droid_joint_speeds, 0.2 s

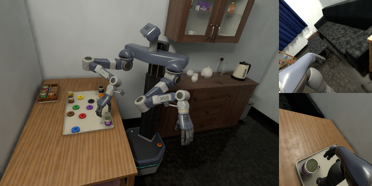R joints 37 92 -99 115 50 -82 95, 467 -117 97, 1 0 -100, 98 -19 1, 65, tips 15 6 124, 24 86 125, 6 87 125, -10 40 66, -21 40 59. L joints -20 61 66 116 -46 -94 -36, 421 416 146, 0 -1 -100, -77 -64 0, 96, tips 15 12 123, 21 -106 124, 4 -106 125, -13 -107 122, -28 -104 102. Torso joints 519. Base. Camera 1164 498 817, -77 -39 -50, -50 86 9

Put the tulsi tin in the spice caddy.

[-0.39, -0.10, -0.01, -0.17, -0.03, -0.07, 0.09, 0.32, 0.000, 0.000, 0.000, 0.000, 0.000, 0.000, 0.000, 0.000, 0.000, 0.000, 0.000, 0.000, 0.000, 0.000, 0.000, 0.00, 0.01, -0.01, 0.00, -0.01, -0.01, 0.00, 0.00, 0.000, 0.000, 0.000, 0.000, 0.000, 0.000, 0.000, 0.000, 0.000, 0.000, 0.000, 0.000, 0.000, 0.000, 0.000, -0.003, 0.000, 0.000, 0.00]
